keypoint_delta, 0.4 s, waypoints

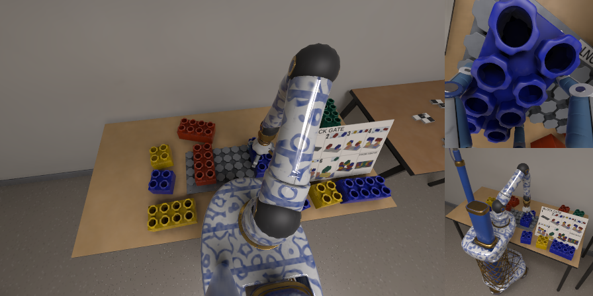R 185 798 414, -1 100 0, -99 -1 -15, 120, tips 0 -81 145, 49 34 147, -54 33 148. Base. Head -8 60. Camera 859, 0 87 50, 100 0 0

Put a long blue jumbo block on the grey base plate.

R500502500505499501494499499t500497499i502501500m496502500
